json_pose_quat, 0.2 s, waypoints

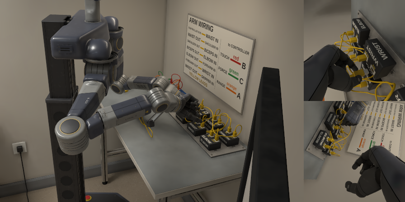R 455 -240 1052, 85 0 -53, 0 100 0, 19, tips 15 23 124, 15 71 125, 6 43 74, -10 40 66, -21 39 59. L 518 83 892, 74 28 -61, -35 94 0, 2, tips 16 -35 124, 16 -60 125, 7 -45 63, -10 -42 56, -22 -42 51. Base. Camera 222 -1323 1637, 4 90 -43, 100 -3 3
{"right": {"position": [0.455, -0.240, 1.052], "rotation": [0.483, 0.003, 0.876, 0.000], "gripper": 0.019, "thumb": [0.015, 0.023, 0.124], "index": [0.015, 0.071, 0.125], "middle": [0.006, 0.043, 0.074], "ring": [-0.010, 0.040, 0.066], "little": [-0.021, 0.039, 0.059]}, "left": {"position": [0.518, 0.083, 0.892], "rotation": [0.434, -0.159, 0.883, 0.078], "gripper": 0.002, "thumb": [0.016, -0.035, 0.124], "index": [0.016, -0.060, 0.125], "middle": [0.007, -0.045, 0.063], "ring": [-0.010, -0.042, 0.056], "little": [-0.022, -0.042, 0.051]}, "base": [0.000, 0.000, 0.000]}

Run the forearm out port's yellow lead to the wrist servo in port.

{"right": {"index": [0.015, 0.070, 0.125], "middle": [0.006, 0.044, 0.074], "little": [-0.021, 0.040, 0.058]}, "left": {"position": [0.519, 0.085, 0.883], "rotation": [0.438, -0.155, 0.882, 0.076], "gripper": 0.000, "thumb": [0.017, -0.056, 0.116], "index": [0.019, -0.038, 0.116], "ring": [-0.011, -0.042, 0.056], "little": [-0.022, -0.041, 0.051]}}
